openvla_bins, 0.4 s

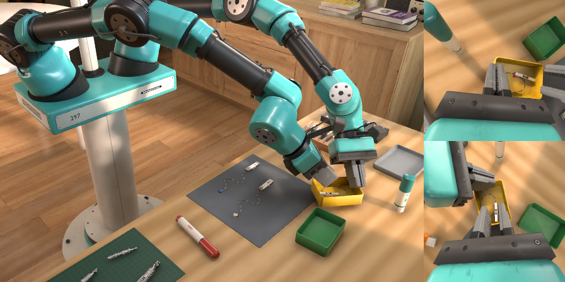R 260 78 874, 71 62 34, 3 46 -89, 19. L 341 98 901, 8 97 -25, -99 6 -10, 2. Camera 1367, 0 -84 -54

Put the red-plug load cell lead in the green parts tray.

141 148 138 128 132 131 42 128 128 128 128 128 128 1
